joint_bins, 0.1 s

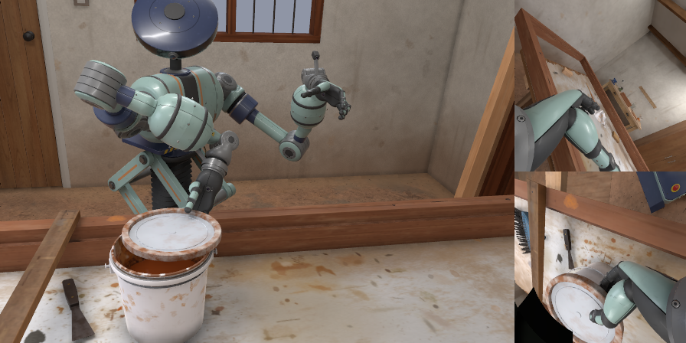R joints -42 136 33 117 73 -95 -63, 495 -450 189, 42 -91 -5, -24 -6 -97, 29, tips 15 24 124, 21 69 125, 4 68 125, -12 68 121. L joints 53 15 -11 118 52 -80 98, 562 51 361, 13 -99 -9, -97 -15 17, 96, tips 15 12 123, 21 -106 124, 4 -106 125, -13 -107 122. Torso joints 261. Camera 1117 -1126 719, -50 76 -41, 83 56 4

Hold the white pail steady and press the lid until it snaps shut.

128 128 128 128 128 128 128 80 128 128 128 128 128 128 128 128 128 128 128 128 128 128 128 128 128 128 128 255 128 128 128 128 128 128 128 128 128 128 128 128 128
